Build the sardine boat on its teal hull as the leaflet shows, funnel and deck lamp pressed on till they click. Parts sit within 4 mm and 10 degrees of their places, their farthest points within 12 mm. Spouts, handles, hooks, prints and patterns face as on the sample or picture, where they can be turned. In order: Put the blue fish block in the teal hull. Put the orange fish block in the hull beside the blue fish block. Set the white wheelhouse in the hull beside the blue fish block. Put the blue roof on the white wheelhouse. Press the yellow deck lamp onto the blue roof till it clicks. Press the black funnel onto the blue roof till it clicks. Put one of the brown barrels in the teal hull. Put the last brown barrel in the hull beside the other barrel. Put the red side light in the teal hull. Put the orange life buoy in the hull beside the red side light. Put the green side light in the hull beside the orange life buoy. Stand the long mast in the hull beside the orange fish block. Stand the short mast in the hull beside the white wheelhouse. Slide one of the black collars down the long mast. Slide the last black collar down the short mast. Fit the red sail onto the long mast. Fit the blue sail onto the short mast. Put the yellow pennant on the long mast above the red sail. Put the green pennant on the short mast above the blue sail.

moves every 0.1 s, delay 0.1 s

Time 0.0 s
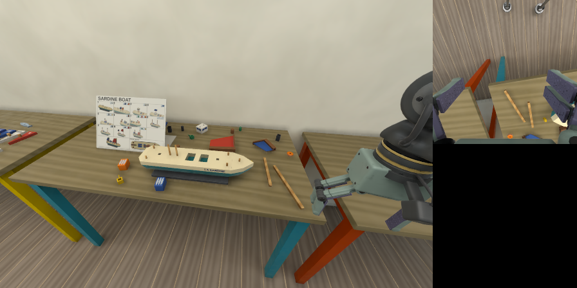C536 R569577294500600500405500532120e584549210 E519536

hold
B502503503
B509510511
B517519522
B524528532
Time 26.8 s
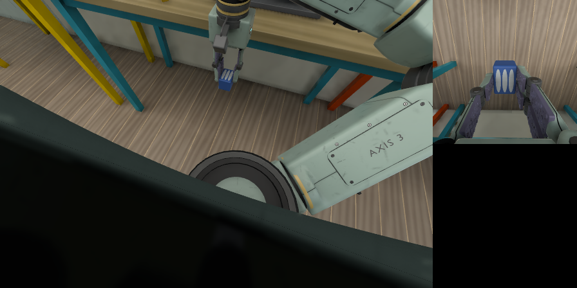C567 R509581339500600500405500532035e581536288 E519566

R500486500e500485500
R500481500e500481500
R500477500e500480500
R500474500e499478500
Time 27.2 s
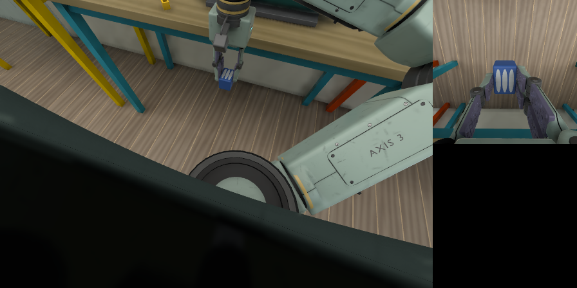C567 R509580339500600500405500532035e581537288 E519566

R500477500e500479500
R500481500e500480500
R500481500e500480500
R500480500e500480500
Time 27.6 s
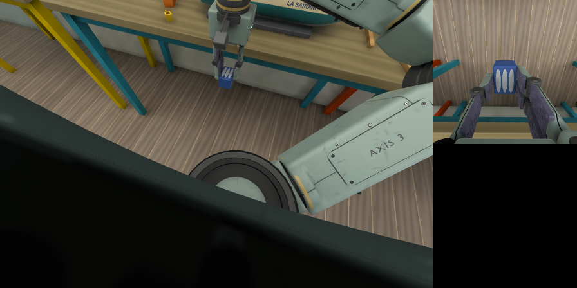C567 R509579339500600500405500532035e581536288 E519566

R500480500e500480500
R500480500e500480500
R500481500e500481500
R500482500e500481500
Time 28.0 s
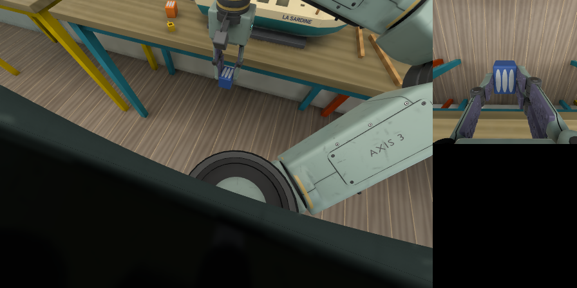C567 R509579339500600500405500532035e581536288 E519566

R500480500e500480500
R500479500e500480500
R500480500e500481500
R500481500e500481500
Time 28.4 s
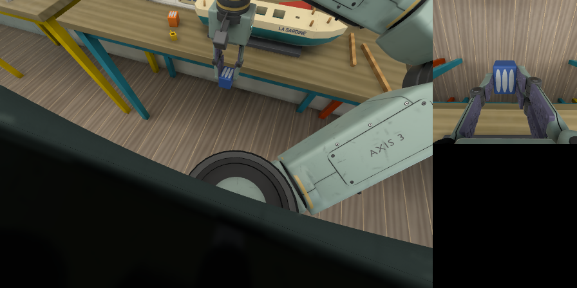C567 R509579339500600500405500532035e581536288 E519566

R500481500e501481500
R500481500e501480500
R500478500e500478500
R500479500e500479500
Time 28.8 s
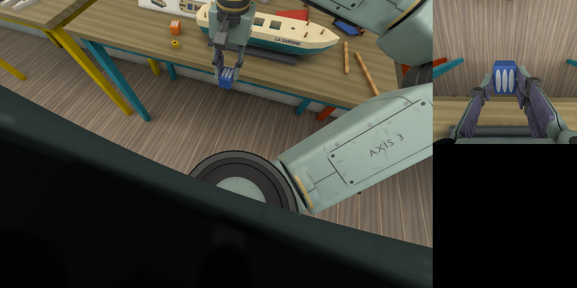C567 R509579339500600500405500532035e581537288 E519566

R500480500e500480500
R500480500e500479500
R500479500e500479500
R500478500e500478500
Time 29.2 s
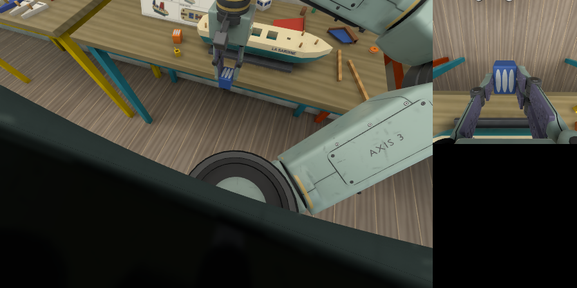C567 R509579339500600500405500532035e581536288 E519566

R500480500e501479500
R500486500e501481500
R500491500e501487500
R500495500e501495500
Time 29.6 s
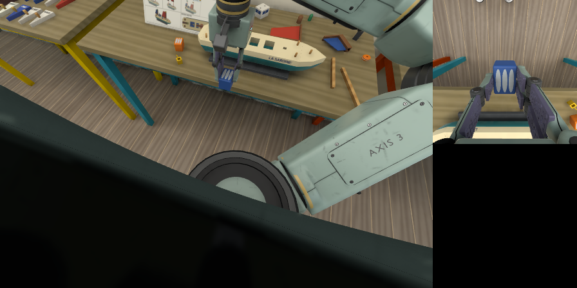C567 R509581339500600500405500532035e581537288 E519566

hold
hold
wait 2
E495486
R500500500 E487460
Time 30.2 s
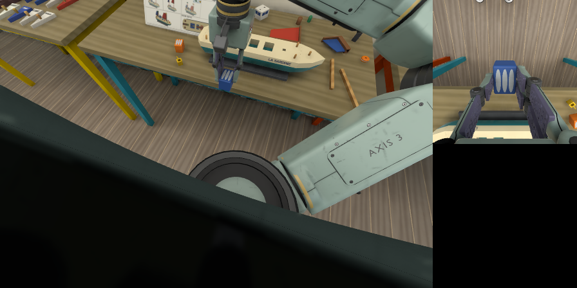C567 R509581339500600500405500532035e581536288 E519566

E478433
E473418
E476427
hold
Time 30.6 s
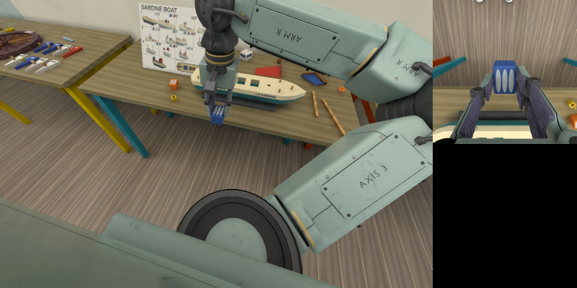C554 R501585336500600500403500525035e577540290 E515553

hold
hold
hold
hold
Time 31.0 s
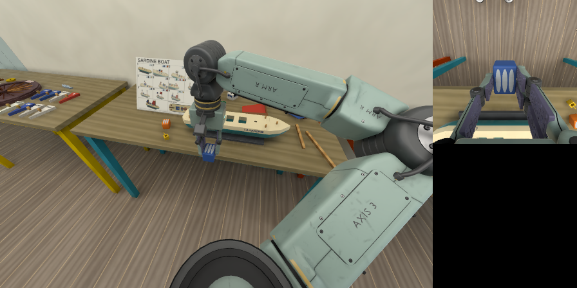C545 R495588334500600500402500520035e574543293 E512544

hold
hold
R503500511
R507499525
R512499541
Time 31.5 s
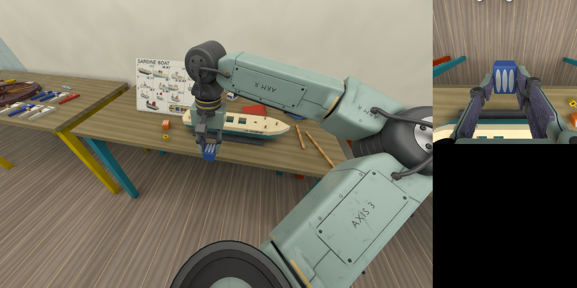C545 R496588338500600500402500520035e573544293 E512544

R515500551
R518500559501499500500
R518499562e484504521
R518499562e480502523
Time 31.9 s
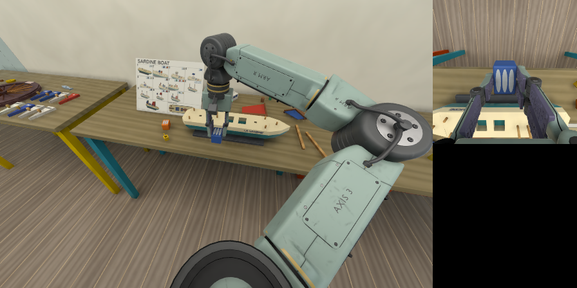C545 R502588359500600499402500519035e569547300 E512544

R518499563
R518502561
R518504561
R517506558
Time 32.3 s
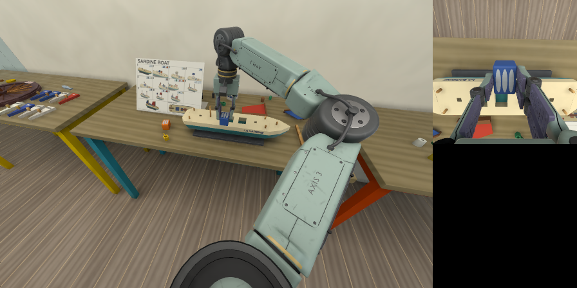C545 R510588386499600499402500519035e560549311 E512544

R515508551
R512512541
R508516529
R505518517
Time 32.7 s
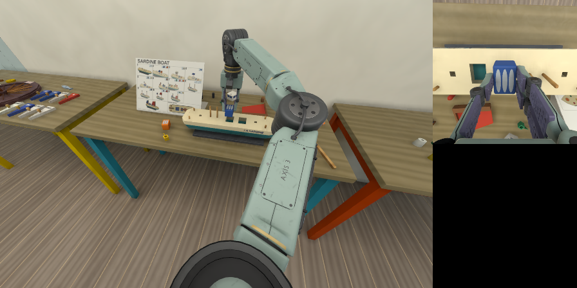C545 R515592405500600499402500519035e546553322 E512544

R501517507
R500512502
hold
hold
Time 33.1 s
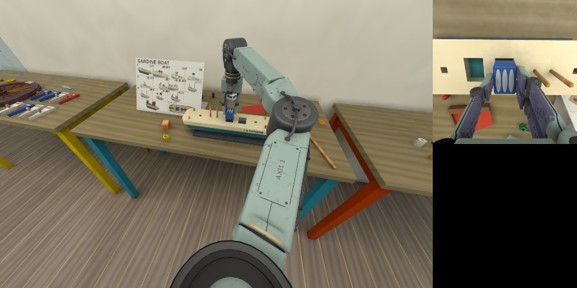C545 R516598408500600500402500519035e544556324 E512544

hold
R499501500503500495500
R498504500505500490500
R498505499505500489500
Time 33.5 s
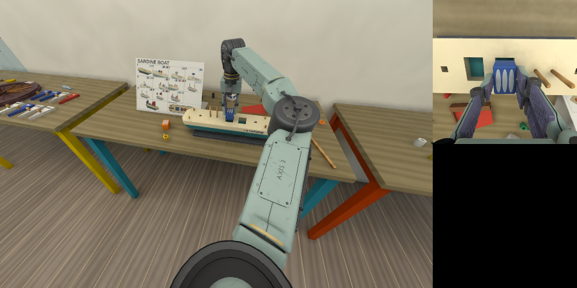C545 R516599408505600503402504519035e544556324 E512544

R497505499504500491500
R497504498
R496503498
R499504499499500503500
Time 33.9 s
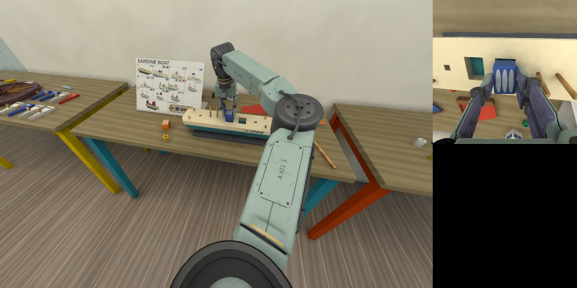C545 R515601408515598508403514519035e545554323 E512544

R502506501497500506500
R503509502496500509500
R504511502495500510500
R503511502497500508500
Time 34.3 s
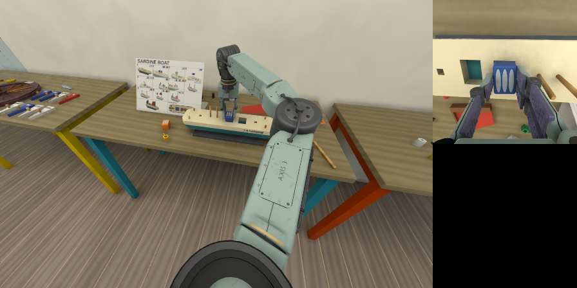C545 R515604408506600503402505519035e546557324 E512544

R502510501498500504500
hold
R500502500
hold
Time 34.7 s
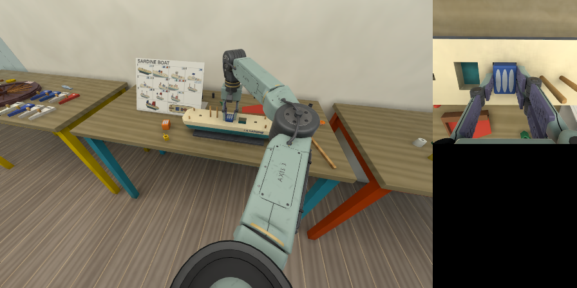C545 R516607409500600500402500519035e546560324 E512544

hold
R500500500500500500511
hold
hold
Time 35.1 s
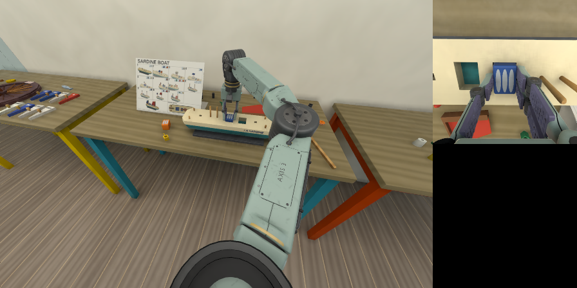C545 R516607409500600500402500519036e546560324 E512544

hold
hold
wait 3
R500489500
R500476500
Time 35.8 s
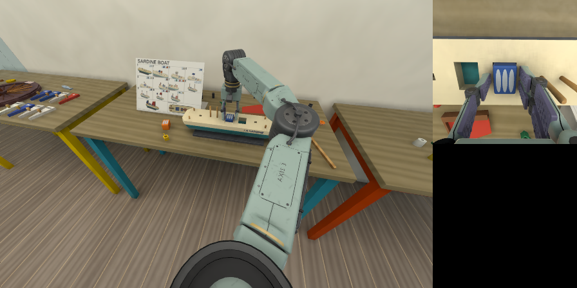C545 R516607409500600500402500519046e546560324 E512544

R500463500500499500500
R499457500
R495463497500499500500
R488475492500499500503
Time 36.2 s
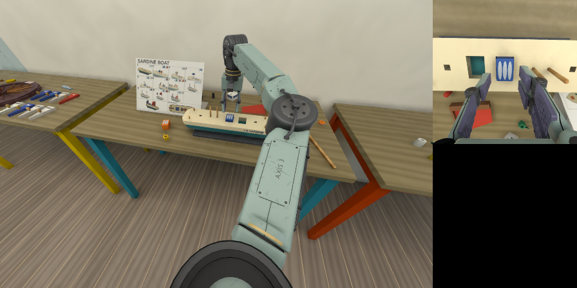C545 R516593409500600500402500518046e542554325 E512544

R475484484500499500500
R462490476500498500500
R452493470500497500500
R448496467500497500500
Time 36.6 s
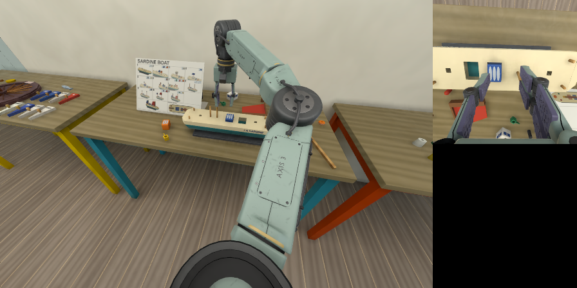C545 R506585402500600501401500516049e542549323 E512544

R448498467499497500500
R448499467499497501500
R446499467499497501503
R447500467499497500504
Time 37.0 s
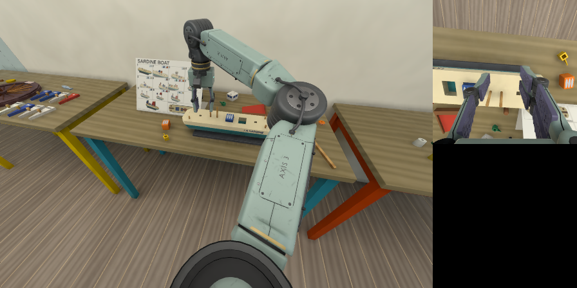C545 R484584388500600501401500512049e542547322 E512544

R446500467499496500500
R446500467499496501500
R446500467500496501500
R447500466500496501500e474492505
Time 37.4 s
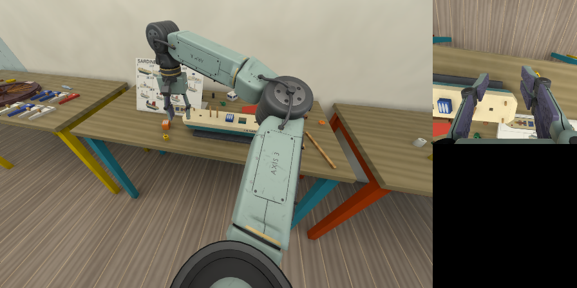C545 R462584374500600500400500506053e534545324 E512544

R447500466499496500500
R447500467499497500500
R448500468500497501500
R448500467500496501500
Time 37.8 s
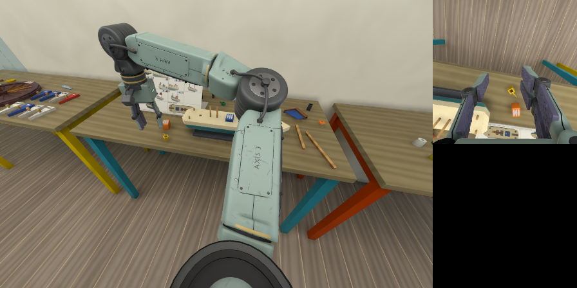C545 R439584359501600500400501501053e521542327 E512544

R447502467500496500500
R447505467500497500500
R449509468500497501500
R453514471500497501500
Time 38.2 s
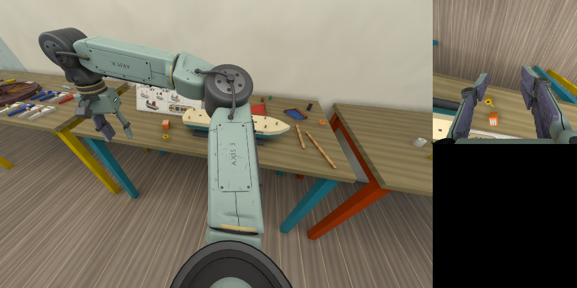C545 R417585345501600500400501496053e504541328 E512544

R458521474
R465527478500498501500
R473533483
R481537488
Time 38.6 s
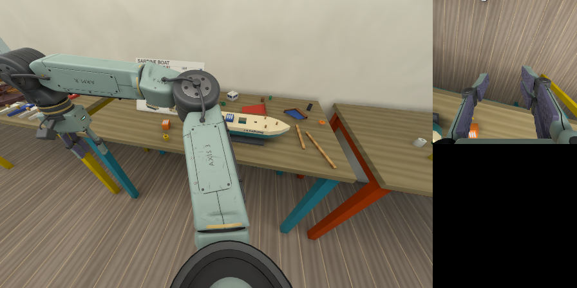C545 R399593333500600500400500493053e489544328 E512544

R490533494500499500500
R496526497
R499514499
R500505500
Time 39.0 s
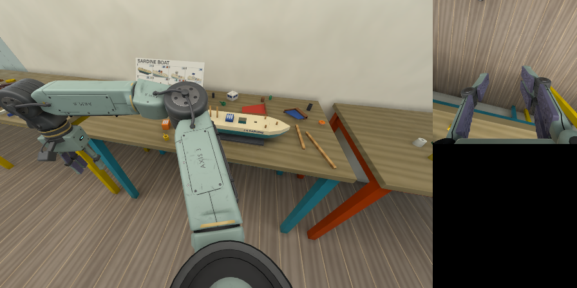C545 R394606330500600500400500491053e484550329 E512544

hold
hold
B501500500
B506499500
B514497500
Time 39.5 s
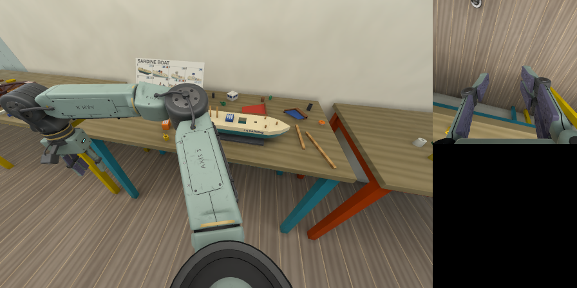C545 R394608330500600500400500491053e484551329 E512544

B524495500
B535493500
B544492501
B551491501
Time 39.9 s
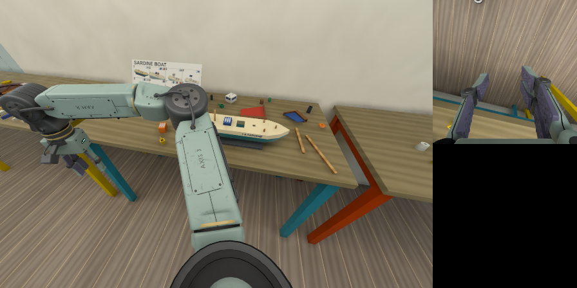C545 R394608330500600501400500491053e484551330 E512544

B558489501
B563488500
B566487500
B569487500
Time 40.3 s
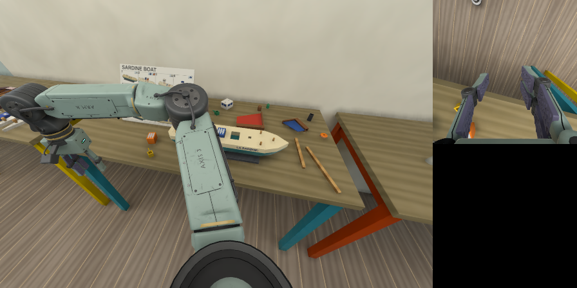C545 R394608330500600500400500491053e484551329 E512544

B568487501
B567487501
B563488501
B560489500
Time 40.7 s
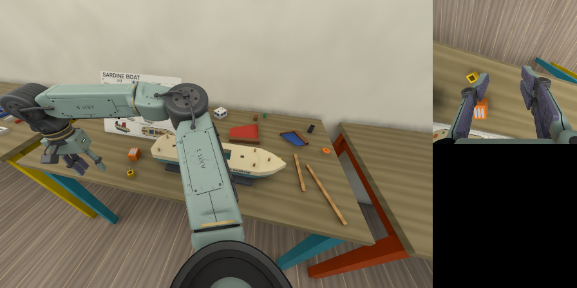C545 R394608330500600500400500491053e484551329 E512544

B553490500
B546491500
B538492501
B529494501
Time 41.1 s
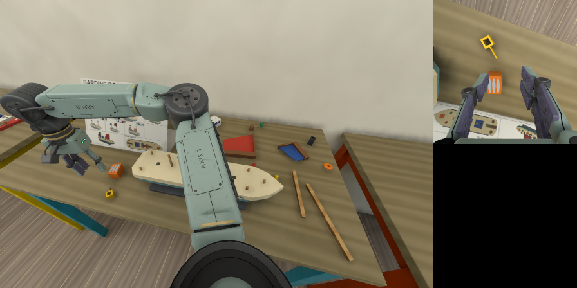C545 R394608330500600500400500491053e484551329 E512544

B519496500
B509499500
hold
hold
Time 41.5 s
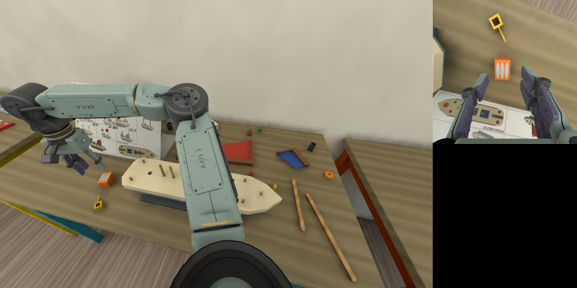C545 R394608330500600500400500491053e484551329 E512544

hold
hold
hold
hold
R503506504
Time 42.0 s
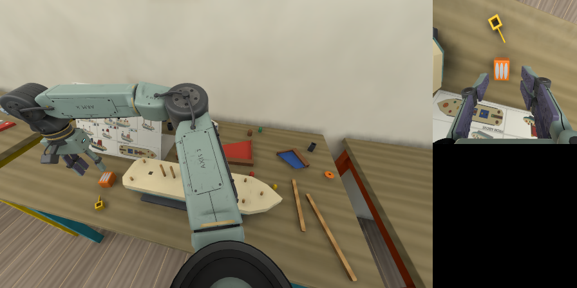C545 R394608330500600500400500491053e484551329 E512544

R505511508
R504515507
R502515502
R501510500
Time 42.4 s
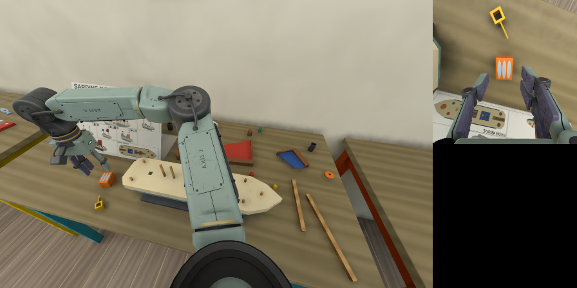C545 R395612332500600500400500491053e486553330 E512544

R500503500500501500500
hold
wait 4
R500500499
hold
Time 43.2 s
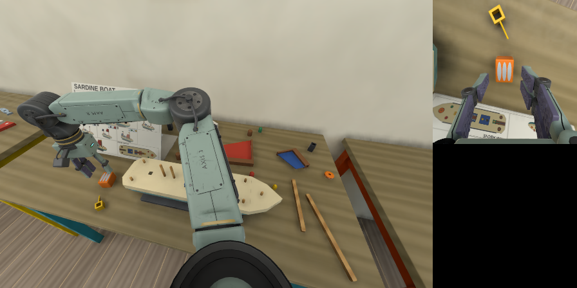C545 R395614332500600500400500492053e486554331 E512544

hold
hold
R500510501500501500500
R500520501499502500500
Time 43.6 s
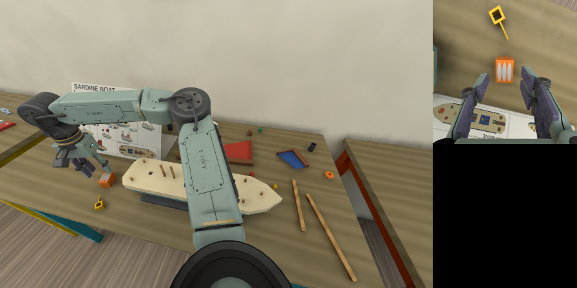C545 R395614332500600500400500492053e486554331 E512544

R500524501
R500522500
R500513499
hold
